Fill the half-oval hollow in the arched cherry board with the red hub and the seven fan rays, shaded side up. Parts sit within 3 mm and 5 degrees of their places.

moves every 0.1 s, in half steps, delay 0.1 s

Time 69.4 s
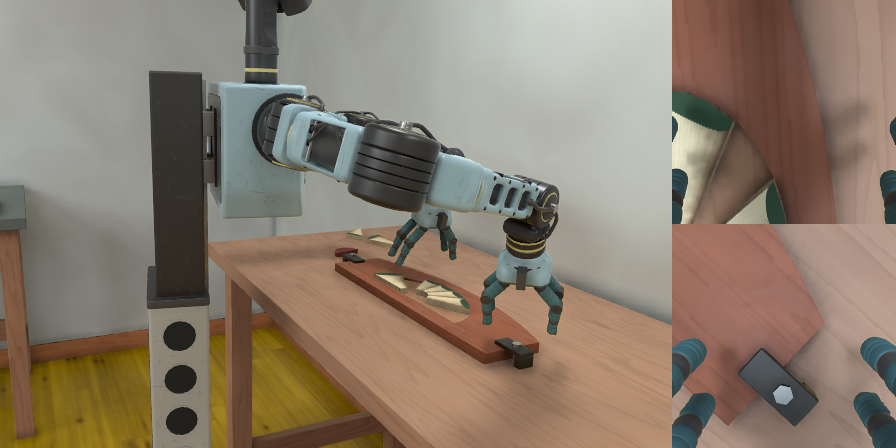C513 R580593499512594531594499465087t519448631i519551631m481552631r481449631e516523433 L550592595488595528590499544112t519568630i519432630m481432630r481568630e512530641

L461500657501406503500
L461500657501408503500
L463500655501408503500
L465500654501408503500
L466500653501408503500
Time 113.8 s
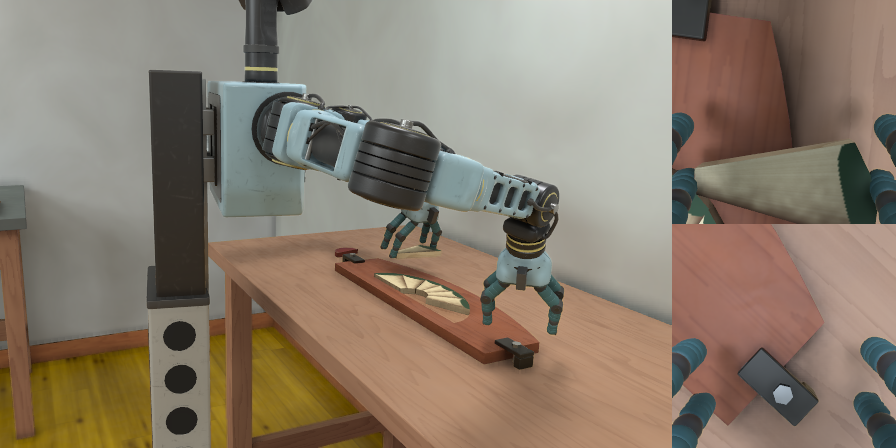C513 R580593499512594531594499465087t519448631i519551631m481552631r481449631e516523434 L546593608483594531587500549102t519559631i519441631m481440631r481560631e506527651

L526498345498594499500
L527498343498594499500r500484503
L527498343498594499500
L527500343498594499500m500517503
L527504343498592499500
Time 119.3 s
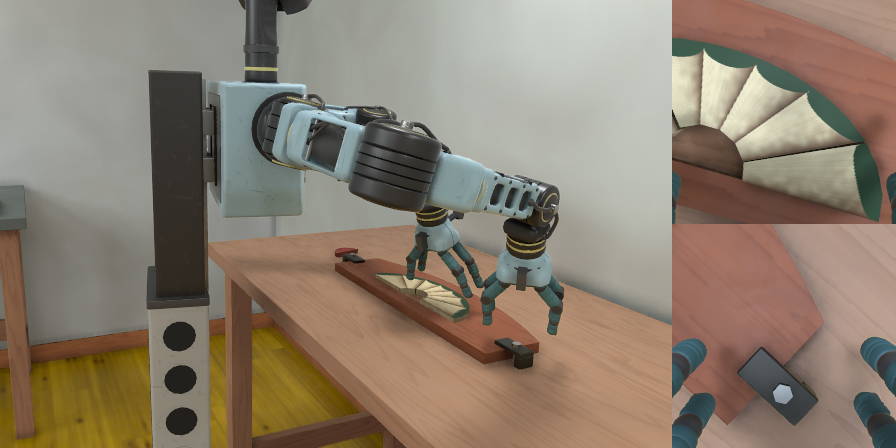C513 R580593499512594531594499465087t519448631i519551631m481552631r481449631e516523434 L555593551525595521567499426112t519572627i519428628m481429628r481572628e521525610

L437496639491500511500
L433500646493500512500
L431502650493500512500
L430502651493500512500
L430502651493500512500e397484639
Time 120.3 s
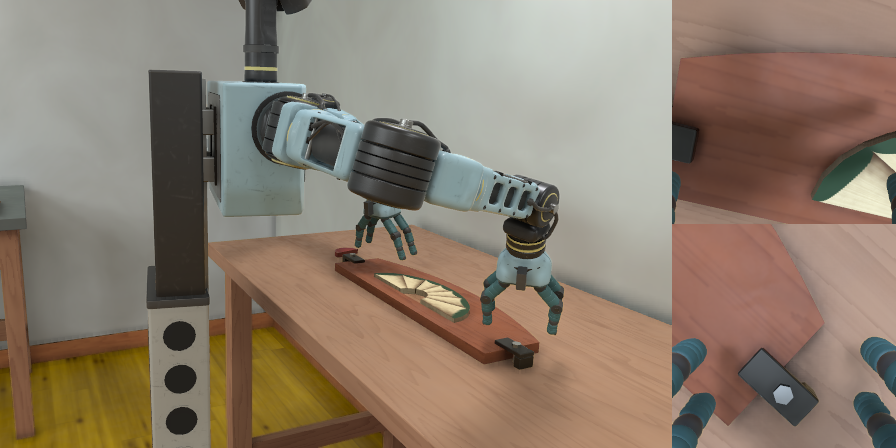C513 R580593499512594531594499465087t519448631i519551631m481552631r481449631e516523434 L528593612511599508565499424112t519572627i519428628m481428628r481572628e482521671

L428504650493500512500
L429506649493500512500
L433512646494500510500
L435520638494500510500
L443526622495500509500
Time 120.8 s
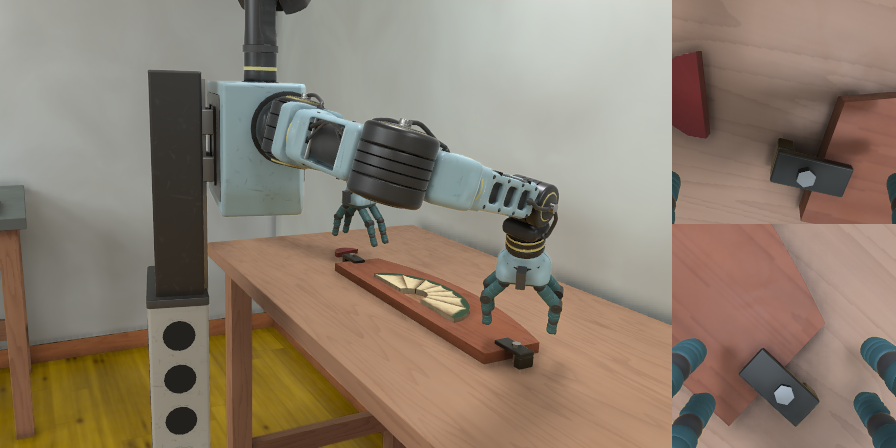C513 R579593499512594531594499465087t519448631i519551631m481552631r481449631e516523434 L515595641504600502565499424112t519572627i519428628m481428628r481572628e448521677

L453528598498500508500
L467524566499500506500
L481518540
hold
L496506507
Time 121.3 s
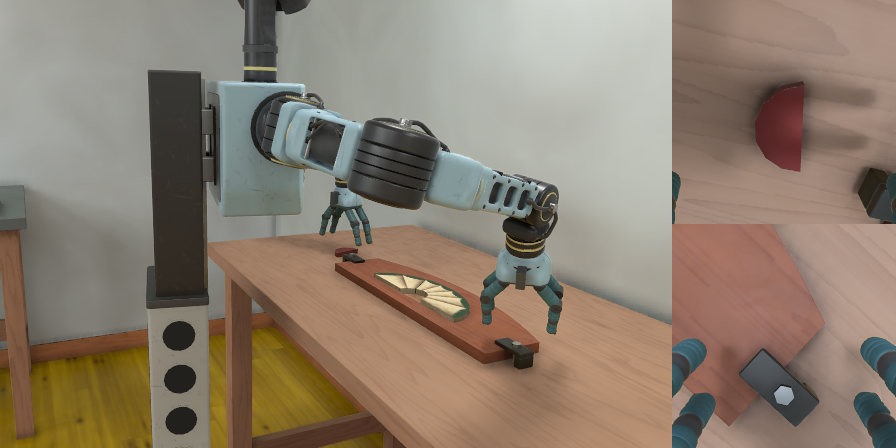C513 R579593499512594531594499465087t519448631i519551631m481552631r481449631e516523434 L508600655500600500565499424112t519572627i519428628m481428628r481572628e438521675

hold
hold
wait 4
L499498497
hold
hold
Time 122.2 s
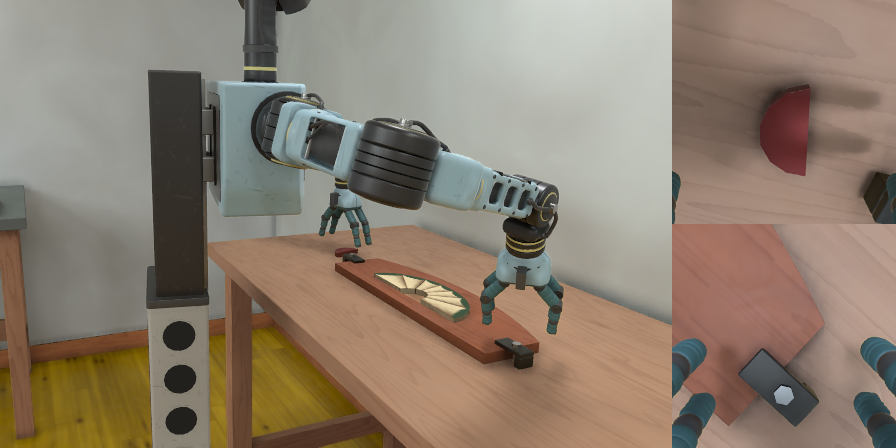C513 R579593499512594531594499465087t519448631i519551631m481552631r481449631e516523434 L508600655500600500565500424112t519572627i519428628m481428628r481572628e438522675

hold
L498502499t500495503i500506503m500505503r500495503
L499504497t500489503i500513503m500511503r500489503
L498506496t500489503i500512503m500511503r500489503
Lt500489501i500510501m500511501r500489501
L497504498t500487500i500513500m500513500r500487500
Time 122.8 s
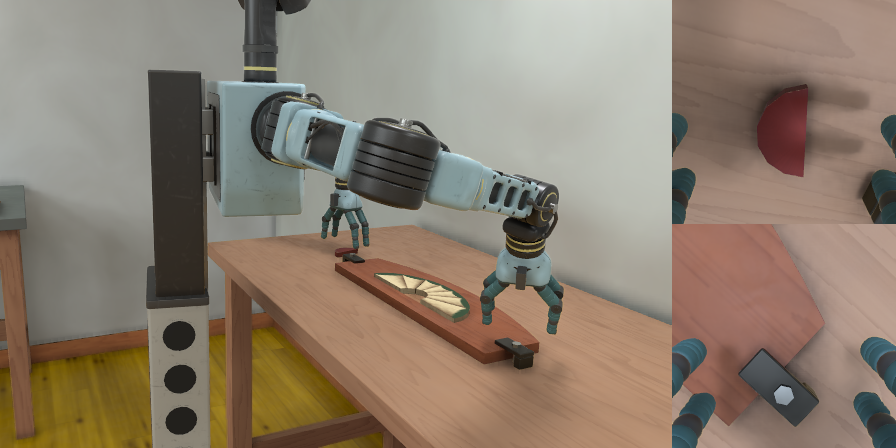C513 R579593499512594531594499465087t519448631i519551631m481552631r481449631e516523434 L508601655500600500565500424104t519560631i519440631m481439631r481561631e439522675

L498504499t500488500i500513500m500512500r500488500
L498506499t500488500i500512500m500512500r500488500
L498506499t500487500i500512500m500512500r500488500
L498506499t500488500i500513500m500512500r500488500
Lt500488500i500512500m500512500r500488500
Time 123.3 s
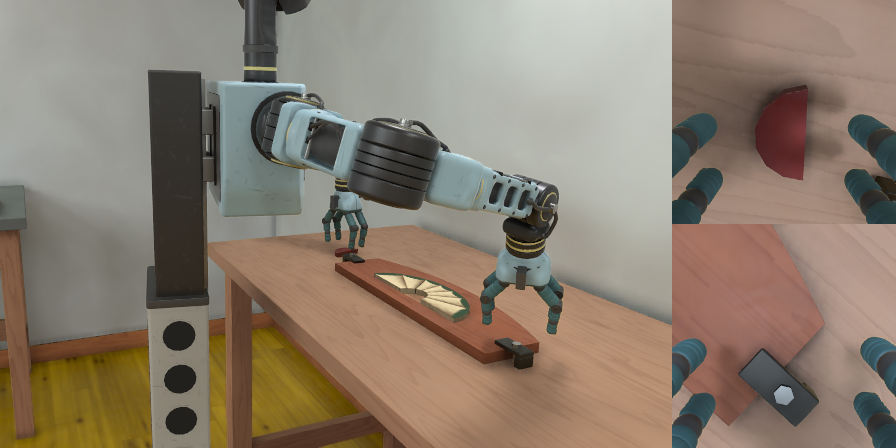C513 R579593499512594531594499465087t519448631i519551631m481552631r481449631e516523434 L508602654500600500565500424069t519542631i519456631m481456631r481544631e439522675

L497504498t500490500i500512500m500512500r500488500
L497508498t500495500i500505500m500506500r500490500
L497518498t500496500i500505500m500505500r500495500
L498528499
L500528500t500492499i500512498m500512498r500490498
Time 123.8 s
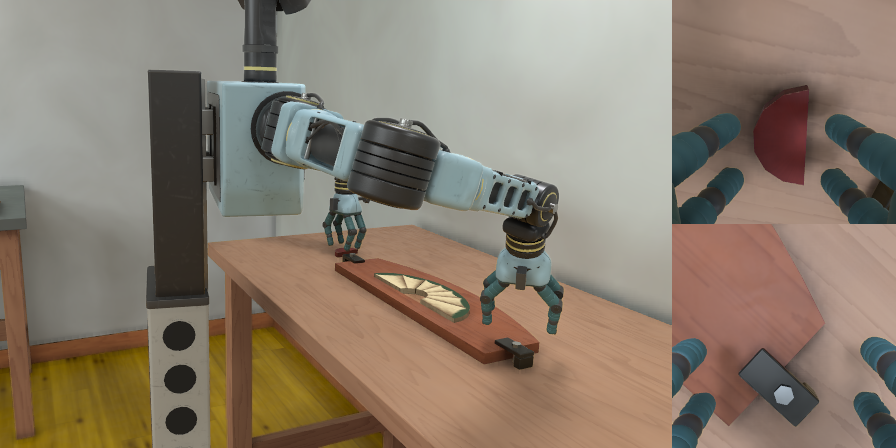C513 R579593499512594531594499465087t519448631i519551631m481552631r481449631e516523434 L508604654500600500565500424046t519530631i519468631m481468631r481531631e440522676

L500524500t500497499i500504499m500504499r500495499
L498514499t500501500i500500501m500501500r500500501
Li500496501m500497501r500503501
hold
Li500499500
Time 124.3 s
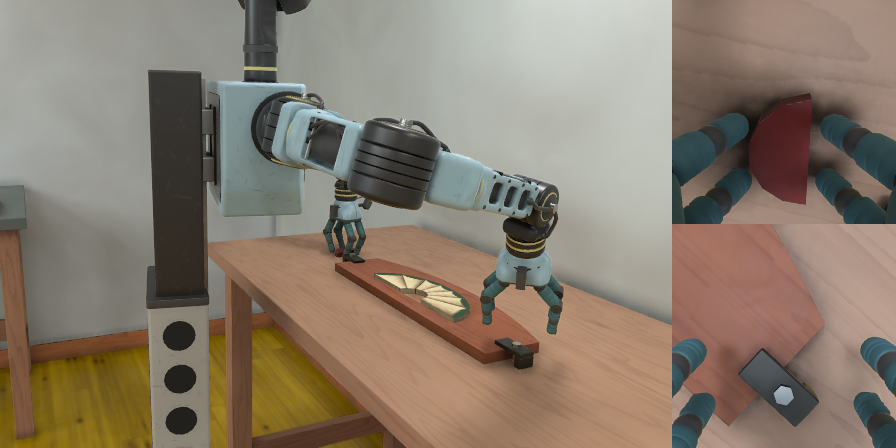C513 R579593499512594531594499465087t519448631i519551631m481552631r481449631e516523434 L508608654500600500565500424041t519529631i519471631m481472631r481528631e441522676

Lr500501500
hold
Lt500495500i500505500m500505500r500495500
L499498502499502497500
Li500505500m500505500r500495500
Lt500496500i500505500m500505500r500495500
L498498499500500500500t500498500i500504499m500504499r500496499
Lt500490497i500516495m500516495r500484495
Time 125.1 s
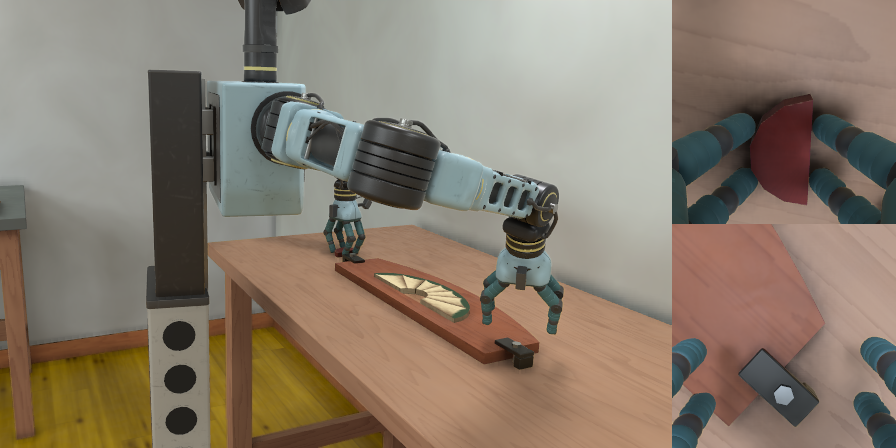C513 R579593499512594531594499465087t519448631i519551631m481552631r481449631e516523434 L508608654501600500565499424031t519523631i519477631m481477631r481523631e441522676

L498494499t500484494i500525490m500525490r500475490
L498486499t500484494i500524490m500525490r500475490
L497474501t500486495i500522491m500523491r500477490
L497460501i500521491m500521491r500478491
L497450501t500488496i500520492m500520492r500479492
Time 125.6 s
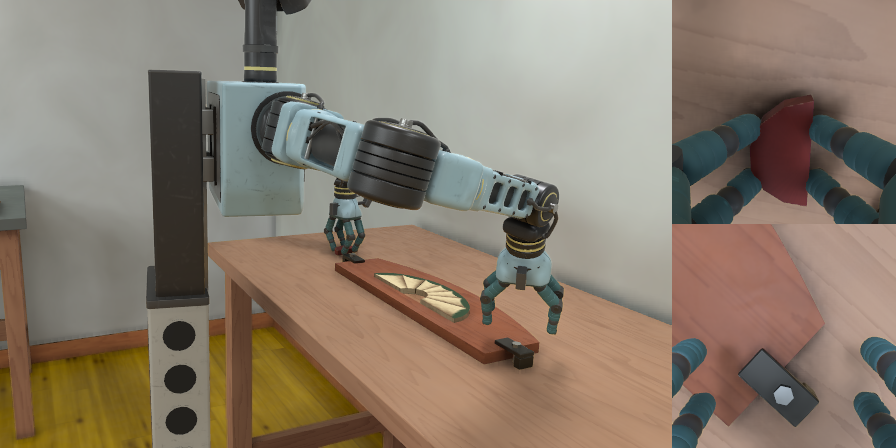C513 R580593499512594531594499465087t519448631i519551631m481552631r481449631e516523434 L508606654501600500565499424024t519520630i519480630m481480630r481520630e440522676

L498446499r500480492
L498448499i500519492
L498458499i500519493
L497470501m500519493
L498484499
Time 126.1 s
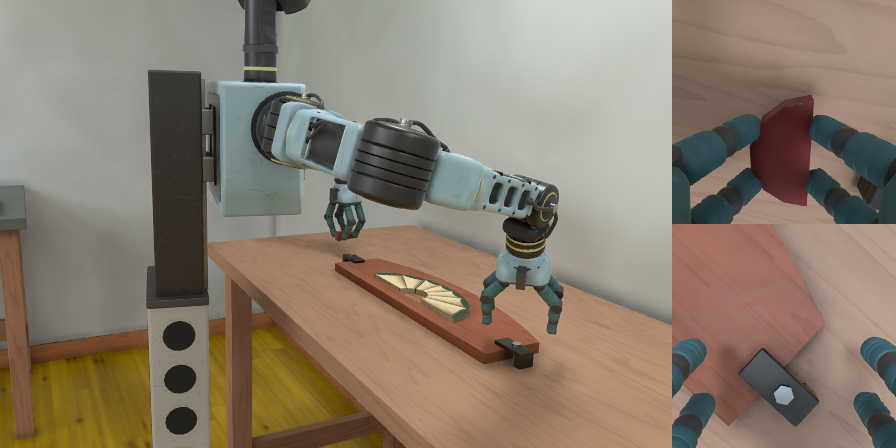C513 R579593499512594531594499465087t519448631i519551631m481552631r481449631e516523434 L508596654501600500565499424024t519520630i519480630m481480630r481520630e436521675

hold
hold
hold
L500498496500502500500
L503498488500508500500
L512498465500520500500
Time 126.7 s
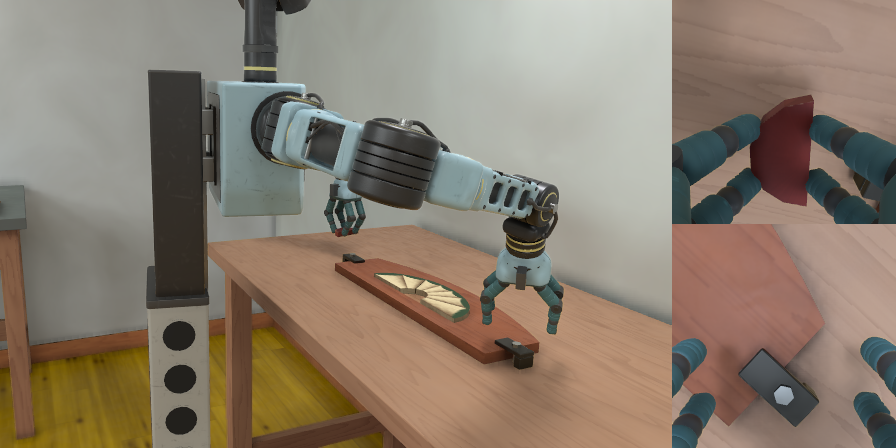C513 R579593499512594531594499465087t519448631i519551631m481552631r481449631e516523434 L508594654501600500565499424024t519520630i519480630m481480630r481520630e436521675

L522500436500534500500
L535500400500552500500t500489497i500518493r500481493
L545500371501568498500e621496512
L551498346501580498500e651490502
L553498336501586498500e675484484
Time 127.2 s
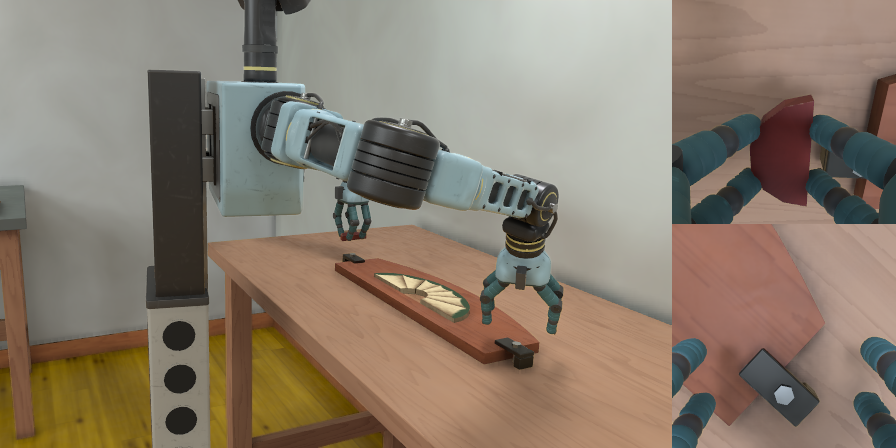C513 R579593499512594531594499465087t519448631i519551631m481552631r481449631e516523434 L515594637501600500538500407025t519521630i519480630m481480630r481520631e455521677

L552498328500590500500
L550498325498592499500
L548496323498594499500t500490497i500517494m500518494r500482494
L548496323497594498500
L545498324497592498500i500516494m500517494
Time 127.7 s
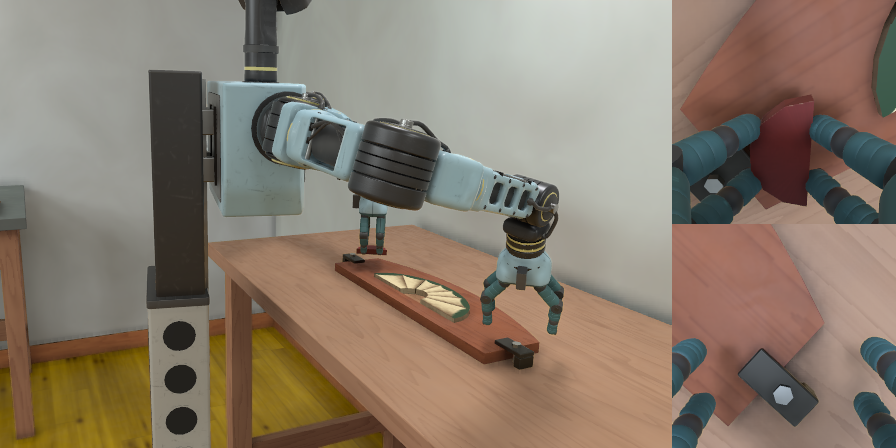C513 R580593499512594531594499465087t519448631i519551631m481552631r481449631e516523434 L526594603501600501475501403025t519521630i519480630m481480631r481520631e492520665

L544500326497592498500e634506366
L542506329498590499500
L539512339498586499500
L532518363497574498500
L524520391497560498500
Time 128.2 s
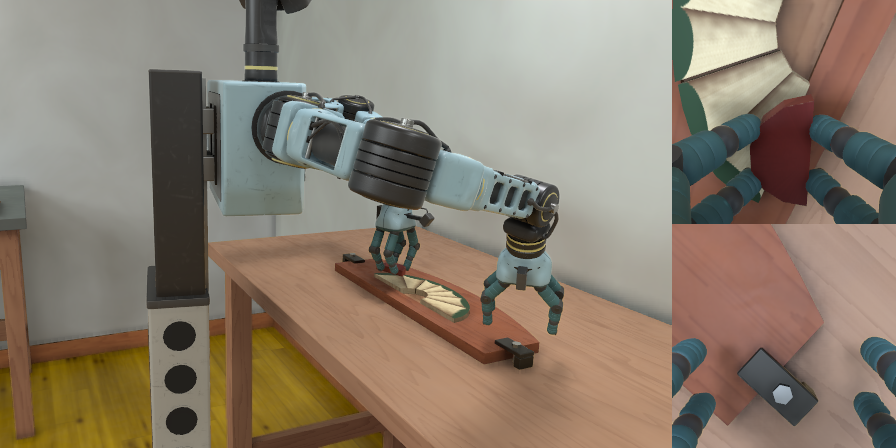C513 R580593499512594531594499465087t519448631i519551631m481552631r481449631e516522434 L535595569500600501423501436025t519521630i519480630m481480631r481520631e515522638

L516518428497540498500r500483494
L509514459497524498500
hold
L500504496
hold
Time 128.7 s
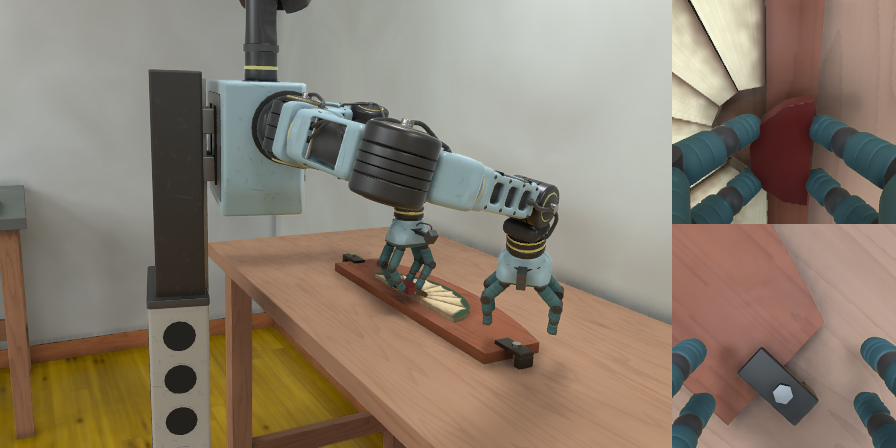C513 R580593499512594531594499465087t519448631i519551631m481552631r481449631e516522434 L538599557501600499410500456025t519521630i519480630m481480631r481520631e518524629

hold
hold
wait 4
L498508503501500498500
L500516504504500498500
L500520504
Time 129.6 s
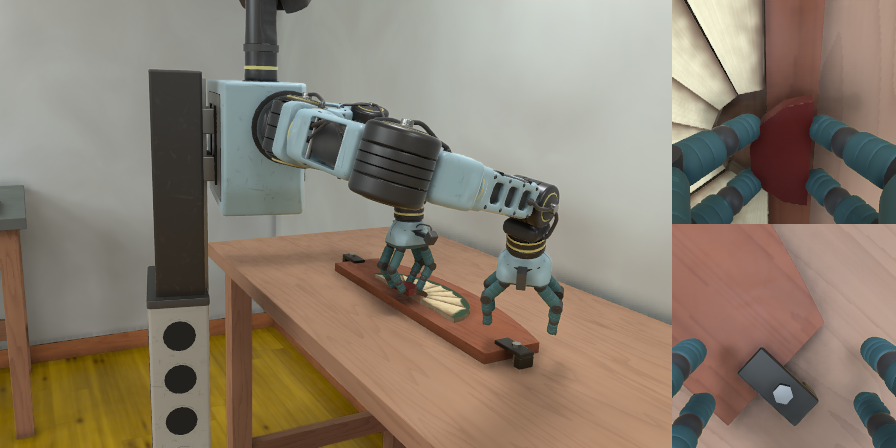C513 R580593499512594531594499465087t519448631i519551631m481552631r481449631e516522434 L538599557501600499410501456025t519521630i519480630m481480631r481520631e518524629

L501518503
L499514502
hold
L497504501
hold
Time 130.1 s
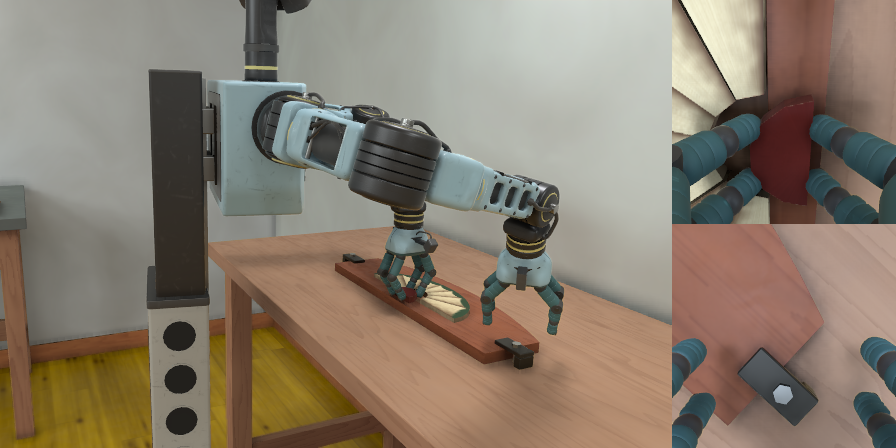C513 R580593499512594531594499465087t519448631i519551631m481552631r481449631e516522434 L538603557502600500410502456025t519521630i519480630m481480631r481520631e518526628

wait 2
L498500503499500502500t500495499i500508498m500508497r500491497
L498498503t500501500i500501500m500501500r500501500
L498496503500502500500t500502500i500498500m500498500r500502500
L497494501503502495500t500504500i500496500m500496500r500504500
L497492501509500485500t500506500i500493500m500493500r500507500
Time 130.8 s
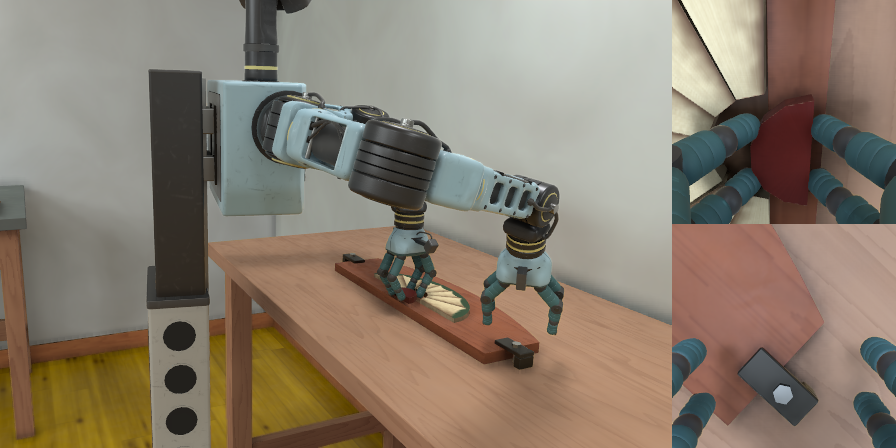C513 R580593499512594531594499465087t519448631i519551631m481552631r481449631e516522434 L538603557501600500410501456029t519523630i519478631m481478631r481523631e518526628

L497492501512500477500t500506500i500493500m500493500
L502490504514500473500t500503500i500496500m500496500r500504500
L507492504511500474500i500498500
L514494508509500482500
L519496511
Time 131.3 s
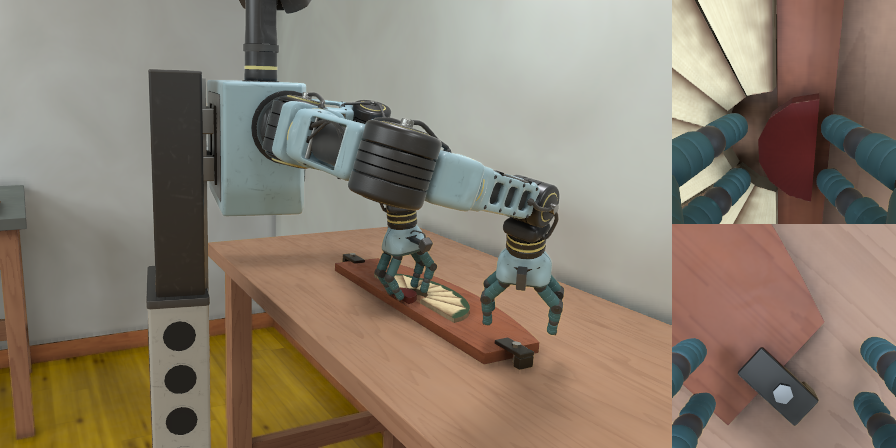C513 R580593499512594531594499465087t519448631i519551631m481552631r481449631e516522434 L539601558515599507411517457041t519529630i519472631m481471631r481529631e519523626

L521498512
L520500514
L518500513
L516500512
L514498508
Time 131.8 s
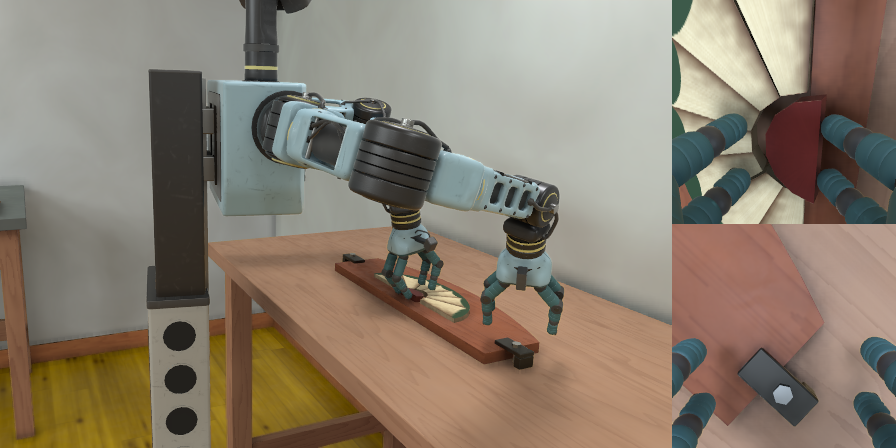C513 R580593499512594531594499465087t519448631i519551631m481552631r481449631e516522434 L543601560519598509412521457041t519529630i519471631m481471631r481529631e519522626

L510500506
hold
L502502504
Lt500501500
Lt500501501
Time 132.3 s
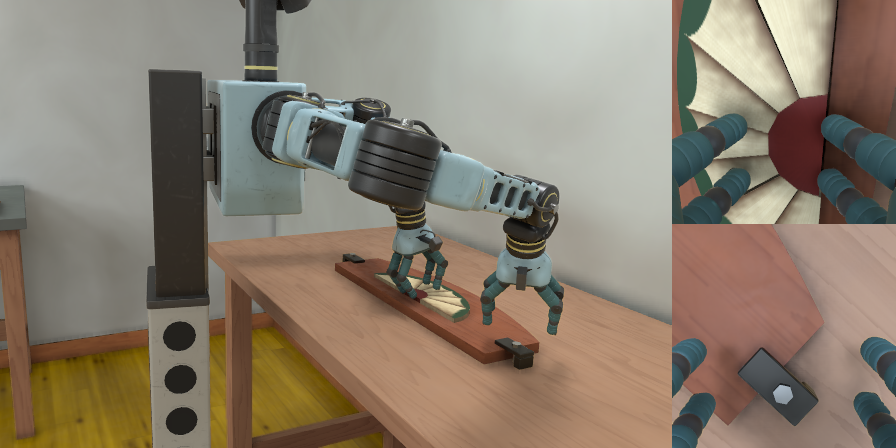C513 R580593499512594531594499465087t519448631i519551631m481552631r481449631e516522434 L546601561519598509412521457041t519529630i519471631m481471631r481529631e519522626

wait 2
L496498500t500513500i500487500m500487500r500513500
L492494498t500528499i500476500m500476500r500528499
L490478494i500478500m500478500r500527499
L490460489r500514500
L496438472t500503500r500503500
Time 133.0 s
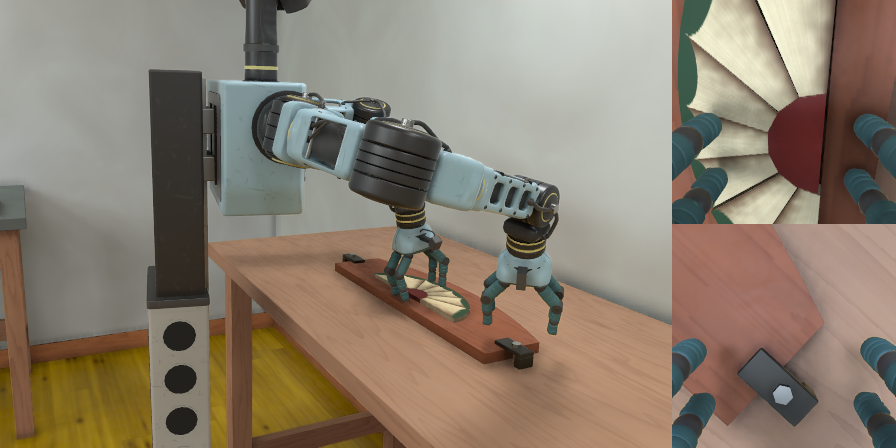C513 R580593499512594531594499465087t519448631i519551631m481552631r481449631e516522434 L545600561519598509412521457088t519555631i519451631m481451631r481553631e519521626

L502422450t500497500
L508412428r500498500
L512408411
L513414405t500499500
L512424407
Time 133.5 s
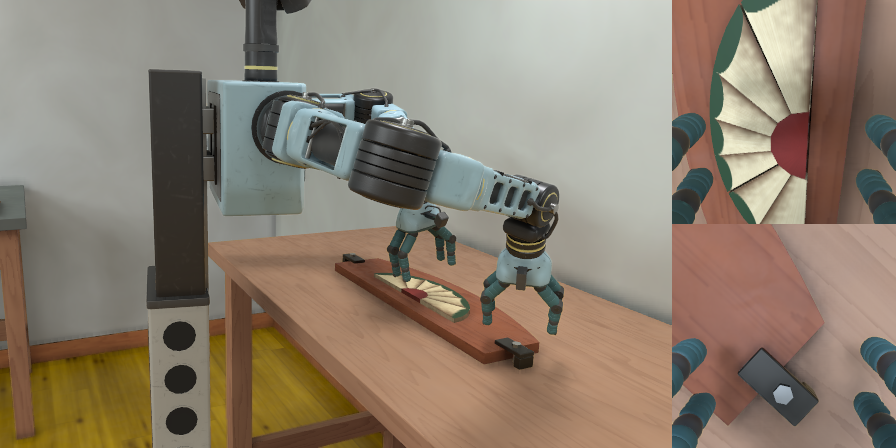C513 R580593499512594531594499465087t519448631i519551631m481552631r481449631e516522434 L546586550519598510412521457090t519554631i519448631m481448631r481553631e521515618

L509442424
L506462443
L501480468
L499490486
hold
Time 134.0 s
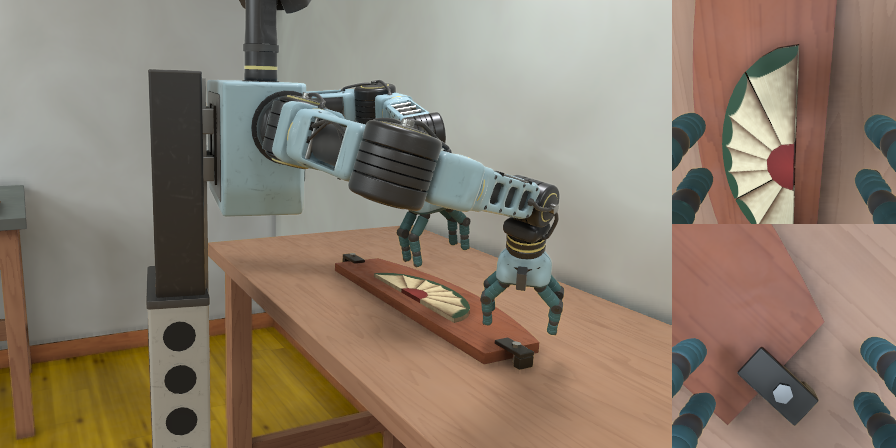C513 R580593499512594531594499465087t519448631i519551631m481552631r481449631e516522434 L549574535519598510412521457090t519553631i519448631m481448631r481553631e521512604

hold
hold
hold
hold
hold
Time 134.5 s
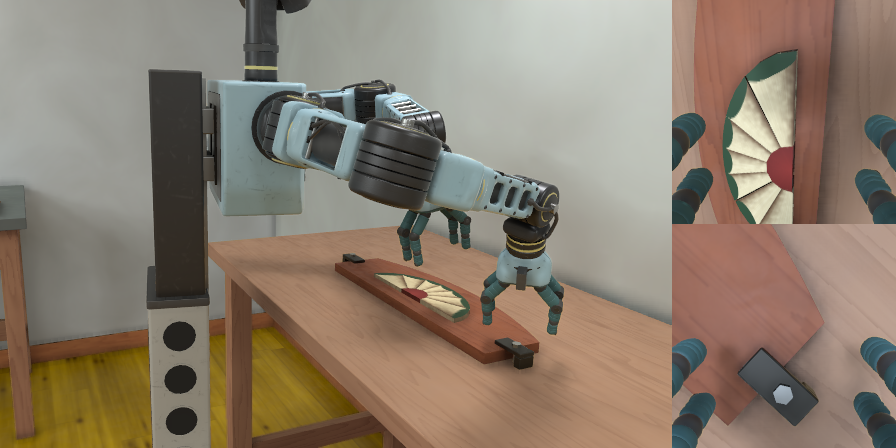C513 R580593499512594531594499465087t519448631i519551631m481552631r481449631e516522434 L549574535519598509412521457090t519553631i519448631m481448631r481553631e521512604

hold
hold
hold
hold
hold
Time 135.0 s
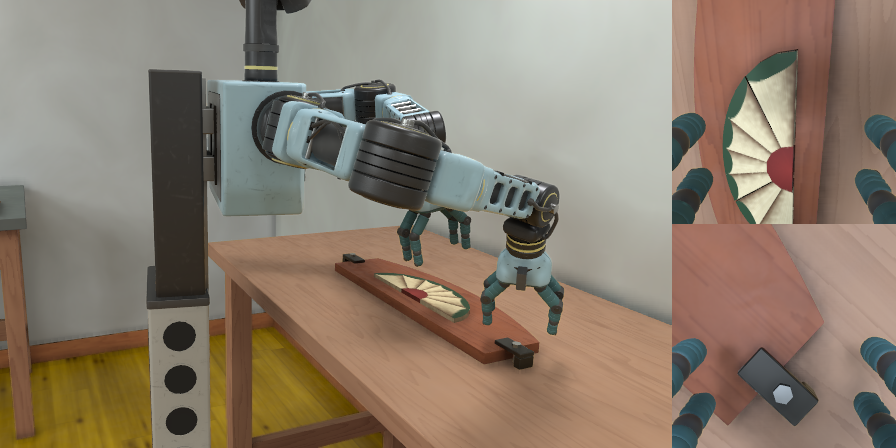C513 R580593499512594531594499465087t519448631i519551631m481552631r481449631e516522434 L549574535519598509412521457090t519553631i519448631m481448631r481553631e521512604

done
